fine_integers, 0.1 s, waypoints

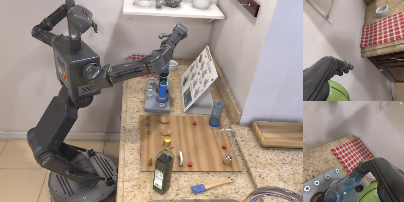R 501 -178 273, -1 -2 -100, 16 99 -2, 51, tips 16 13 124, 24 78 125, 7 79 125, -10 43 56, -22 42 51. L 260 404 250, 0 -1 -100, -100 0 0, 96, tips 15 12 123, 21 -106 124, 4 -106 125, -13 -107 122, -28 -104 102. Base. Camera -466 -1403 1022, 48 67 -57, 83 -55 7
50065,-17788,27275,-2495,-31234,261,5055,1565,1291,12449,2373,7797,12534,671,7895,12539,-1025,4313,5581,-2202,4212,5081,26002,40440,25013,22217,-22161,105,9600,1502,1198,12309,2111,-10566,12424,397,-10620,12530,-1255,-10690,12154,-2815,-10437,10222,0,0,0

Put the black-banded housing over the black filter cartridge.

50066,-17840,20999,-2367,-31203,65,3600,1772,4917,11533,2176,5876,12225,617,5959,12002,-966,4188,5593,-2160,4211,5071,26004,40402,25023,22211,-22212,-24,9600,1500,1195,12310,2112,-10563,12425,397,-10617,12531,-1257,-10692,12153,-2816,-10435,10223,24,10,2
